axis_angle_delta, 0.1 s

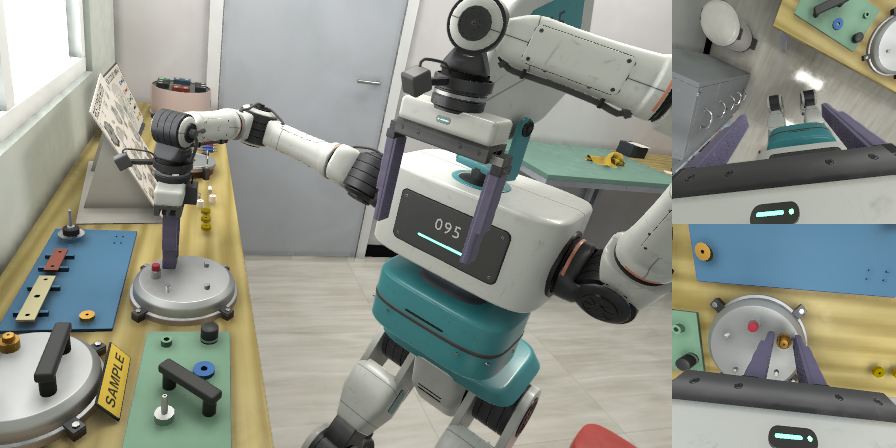R 391 -434 855, 0 0 -100, -61 -79 0, 33. L 303 36 1103, 0 0 -100, 0 -100 0, 128. Base. Camera 839 305 1360, -72 -56 -42, -66 73 16

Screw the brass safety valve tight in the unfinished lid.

right position: 0.0 0.0 0.0; rotation: 0.00 0.00 1.00 17.0; gripper: 0.0
left position: 0.0 0.0 0.0
base: 0.0 0.0 0.0
